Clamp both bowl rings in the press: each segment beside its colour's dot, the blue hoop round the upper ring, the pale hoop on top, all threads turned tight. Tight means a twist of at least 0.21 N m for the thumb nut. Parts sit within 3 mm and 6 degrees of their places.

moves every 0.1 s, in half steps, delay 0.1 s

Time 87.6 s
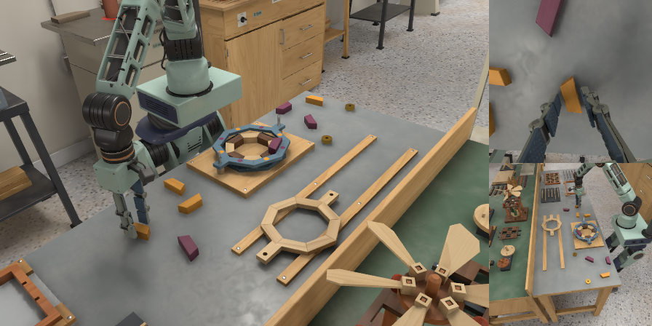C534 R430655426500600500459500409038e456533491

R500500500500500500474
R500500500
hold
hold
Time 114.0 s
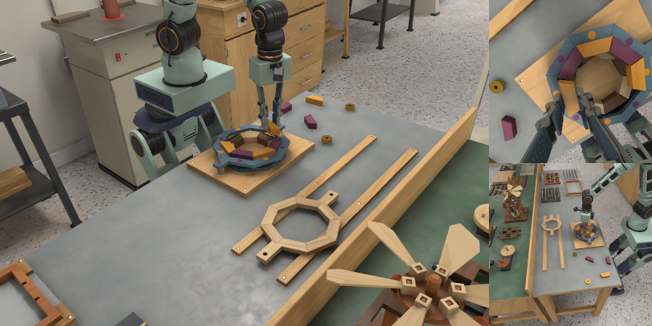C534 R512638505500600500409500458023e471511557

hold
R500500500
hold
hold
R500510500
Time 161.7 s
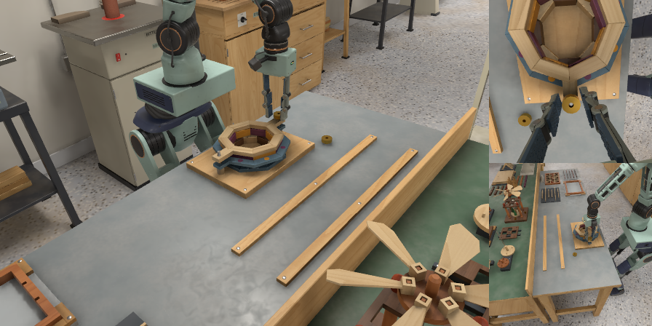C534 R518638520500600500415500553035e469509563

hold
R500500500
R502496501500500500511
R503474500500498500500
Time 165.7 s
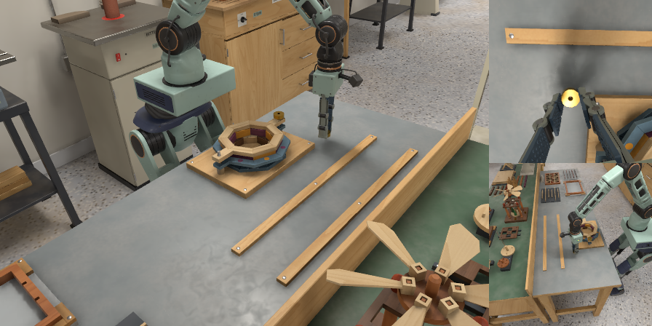C534 R551648512500600500456500410029e494524546

R406438455500448500500
R394454449502438501500
R389470445500432503500
R386478446500426503500
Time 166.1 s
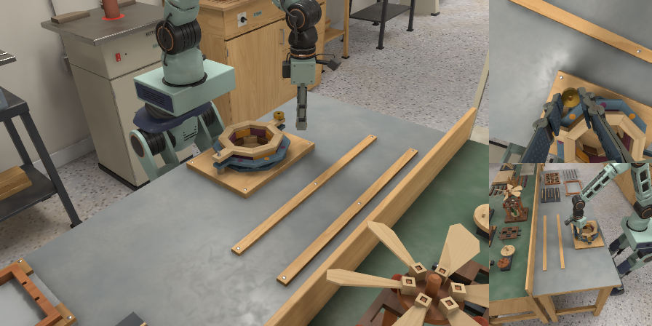C534 R530636502501600500495500400029e477516547

R386482445500424503500
R386482446502424501500
R384482444500426500500
R386484445499430502500
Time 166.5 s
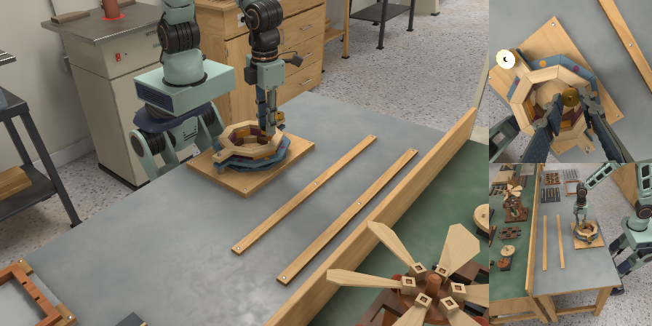C534 R505632490501600501549500413029e463512546

R388490447499438502500
R394496449500448503500
R417508461499464502500
R446516472499478502500
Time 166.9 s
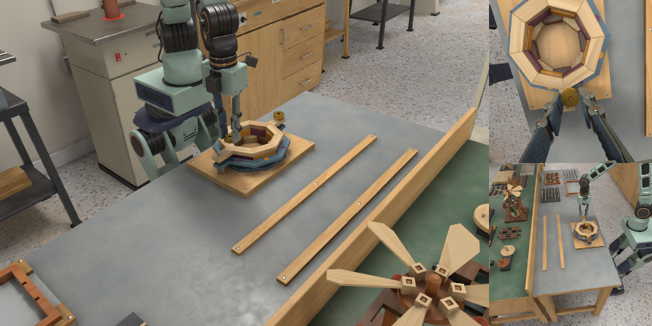C534 R482631479500600500580500440029e455511545

R475514487499490502500
hold
R499500502
hold
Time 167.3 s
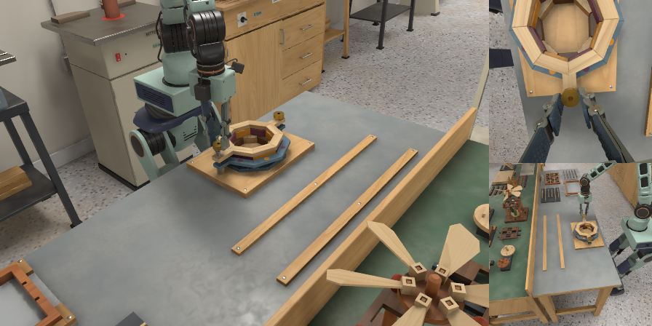C534 R477633476500600500584500446029e453512543

hold
R501504498
R500508497
R498510499
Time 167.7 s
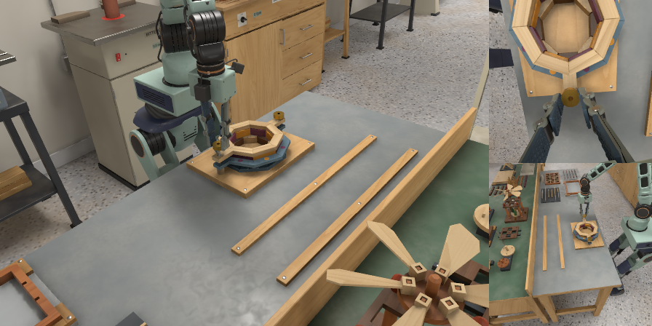C534 R476634476500600500584500446029e453512543

R498508499
R500508500
R500508500
R500508503
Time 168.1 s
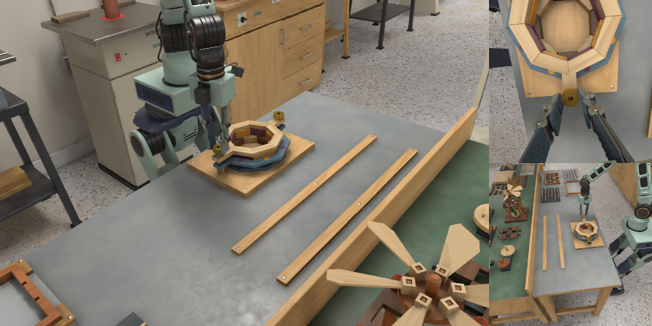C534 R476636476500600500584500446029e453512541

R500506503
R502504501
hold
hold
R502502501500546500500
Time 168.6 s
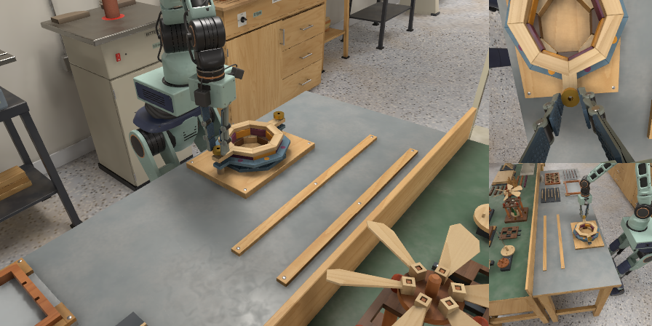C534 R476637476500600500584500446029e454512541

R502502501500592500500
R502502501500610500500
R502502501500612500500
R502502501500612500500
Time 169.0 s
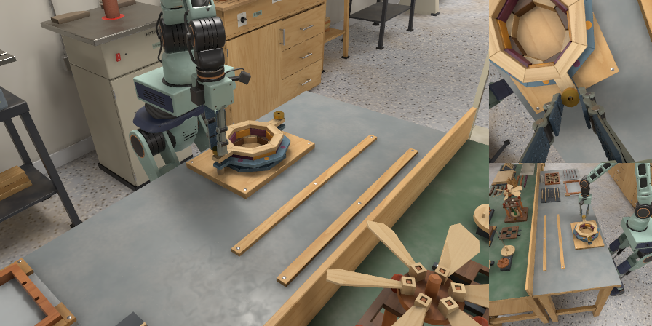C534 R476637476500600500545500410029e456512541

R502502501500614500500
R500502500499614502500
R500502500499612502500
R500502500499612502500
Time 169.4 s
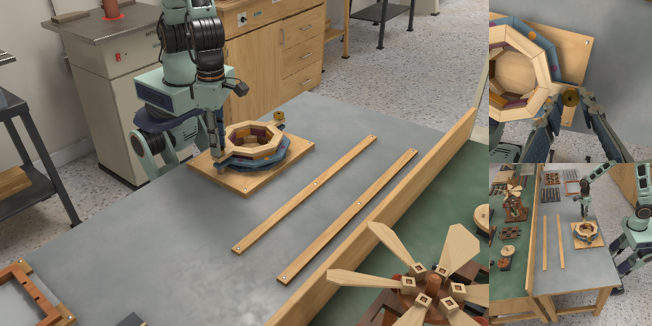C534 R476637476500600500463500407029e459513542

R500502500497612500500
R500502500497612500500
R500502500499606502500e522502507
R500502500500566500500
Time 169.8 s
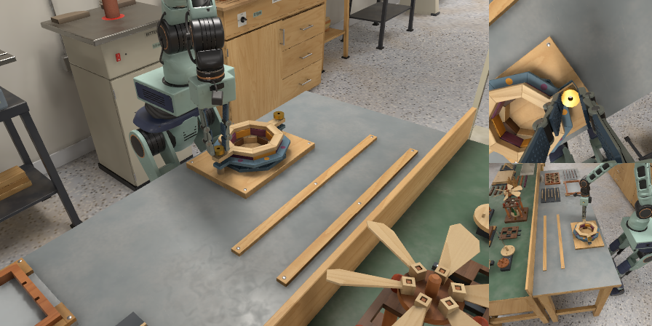C534 R476637476500600500406500465029e462513543

hold
hold
hold
R500502500500500500510
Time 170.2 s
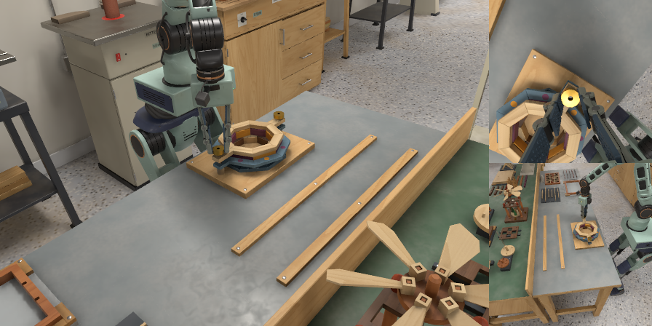C534 R476637476500600500400500494029e464513544

R500502500500500500506
hold
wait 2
R499498502
R498500509
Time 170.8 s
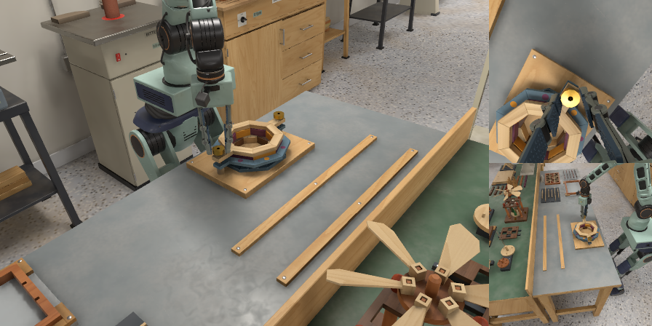C534 R476637476500600500400500494035e464513543

R500500520499500502500
R497500525
R491500523
R492500491
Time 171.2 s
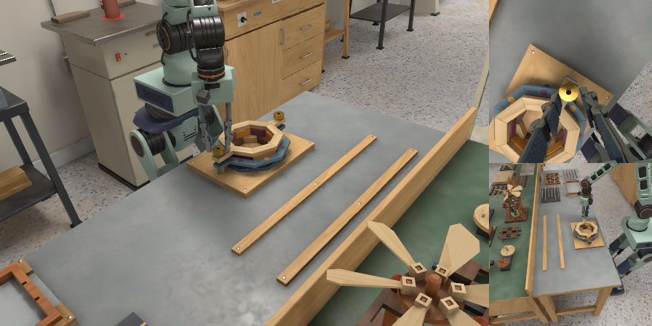C534 R476637480500600500400500494035e463512546

R498500442
R507502423
R513502455
R513500512
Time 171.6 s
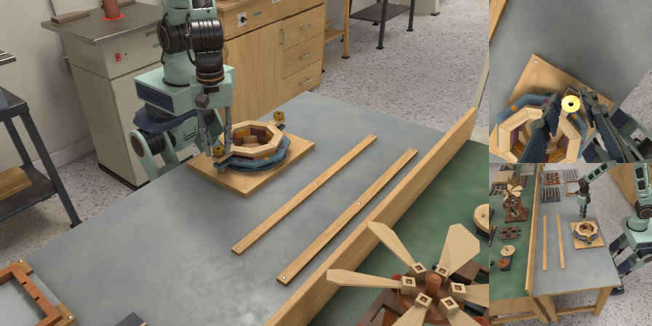C534 R476637472500600500400500494035e465514541

R507500565
R494500572
R488500543
R485500486
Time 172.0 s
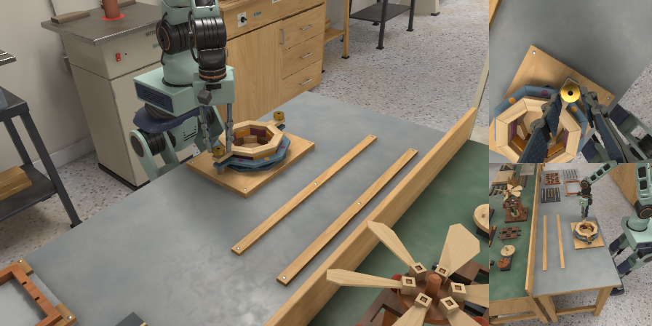C534 R477637480499600499400499494035e463512546

R493502432
R505502426
R512502457
R513500512
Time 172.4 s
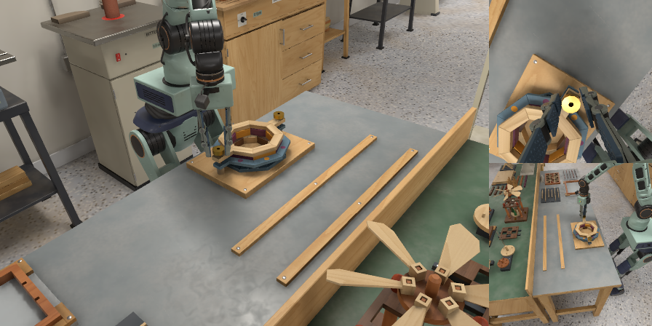C534 R476637472500600500400500494035e465514541

R508498566
R495498574
R488498543
R485500486
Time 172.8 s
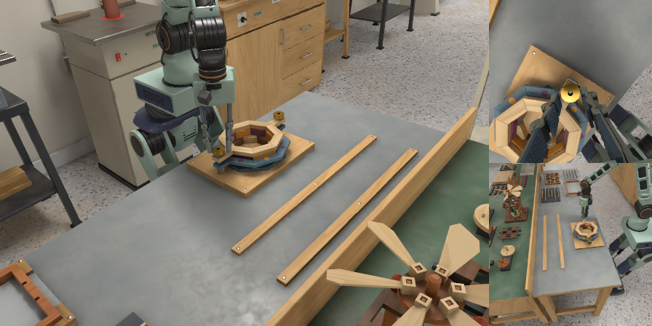C534 R477637480500600499400500494035e463512546

R493502432
R505502426
R511502458
R513500512
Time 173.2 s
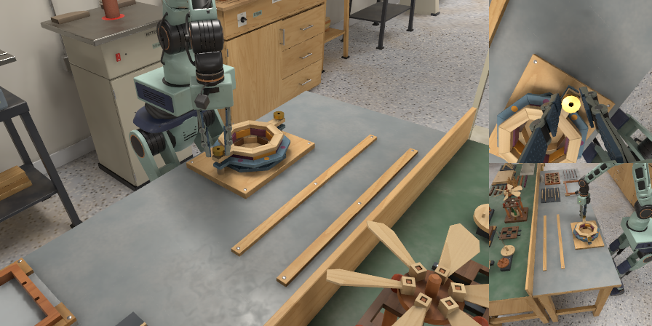C534 R476637472500600500400500494035e465514540

R508500566
R495500574
R488500546
R485500486
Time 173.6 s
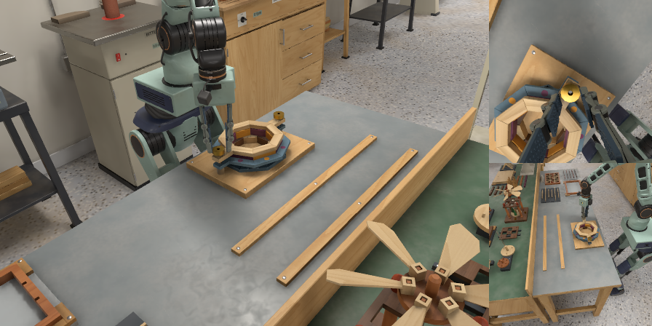C534 R477637480500600499400500494035e463512546

R493502432
R506502425
R512502457
R515500514
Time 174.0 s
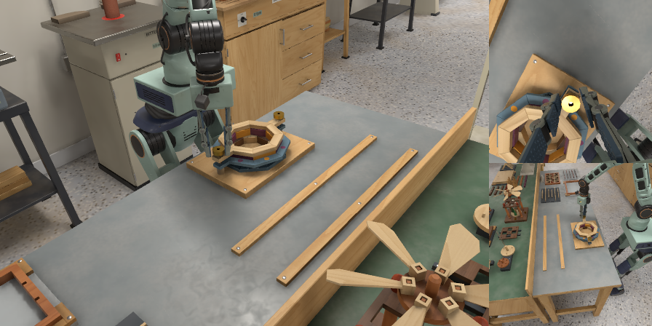C534 R476637471500600500400500494035e465514540

R507498568
R495500574
R488498543
R485500486
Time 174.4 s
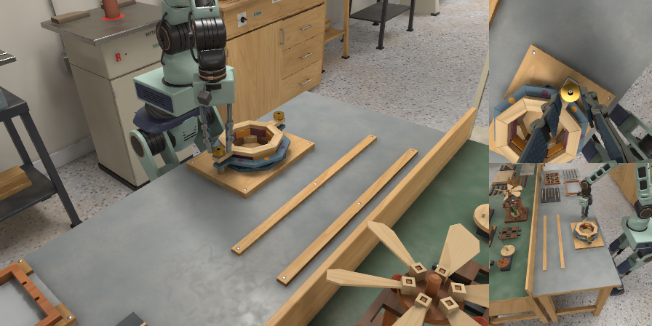C534 R477638480500600499400500494035e463512546

R493502432
R505502426
R512502457
R515500514
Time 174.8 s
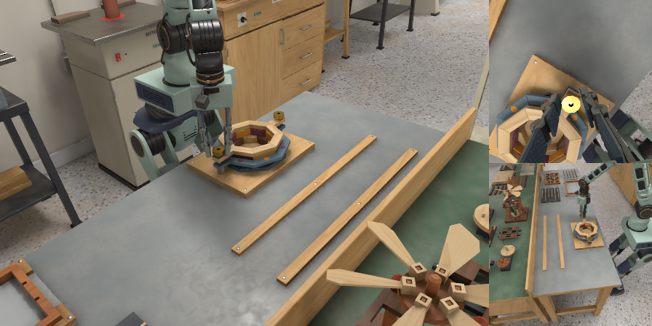C534 R476638471500600500400500494035e465514540

R508500566
R498500563
R496500512
R496500475
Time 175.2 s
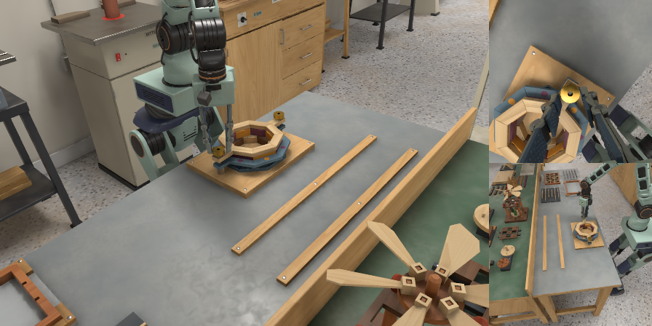C534 R477638479500600499400500494035e464512546

R497500478
hold
hold
hold
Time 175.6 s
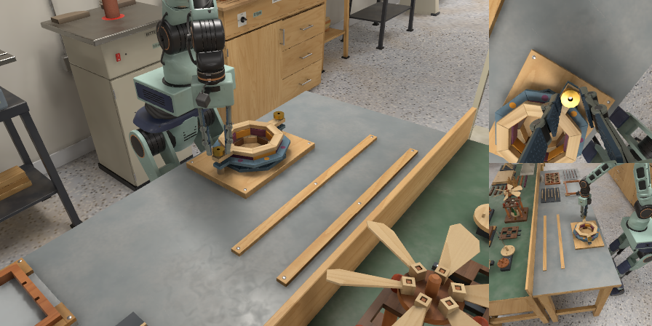C534 R476638476500600500400500494035e464513543

R499500514
R499498529
R494498528
R490500513
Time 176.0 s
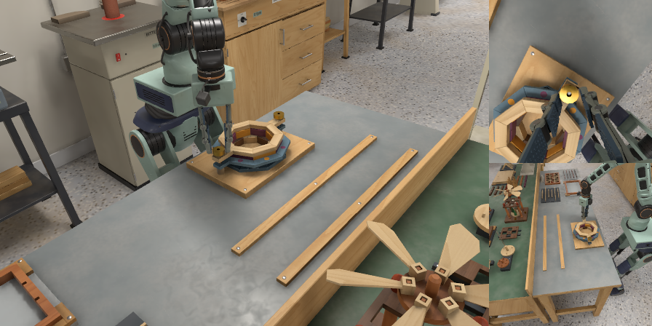C534 R476637479500600500400500494035e463512546

R495500466
R504500428
R509502437
R514502481500500500500
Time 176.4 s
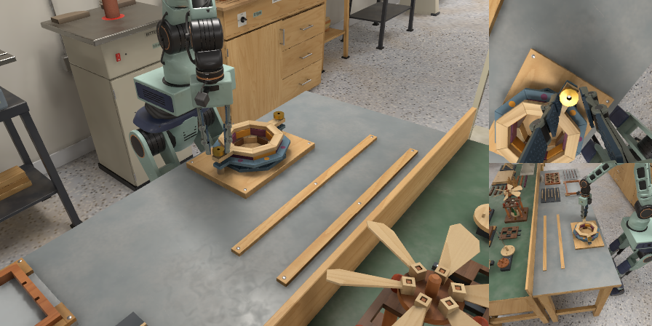C534 R476637474500600500400500494035e465514542

R512500541
R500498577
R491500566
R487500518
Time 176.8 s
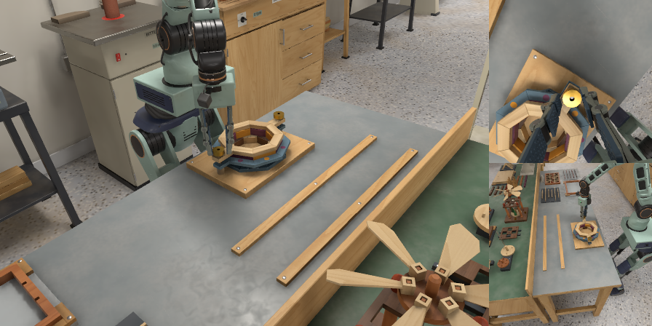C534 R477638478500600500400500494035e464512545

R489502457
R500500423
R508500439
R515502484
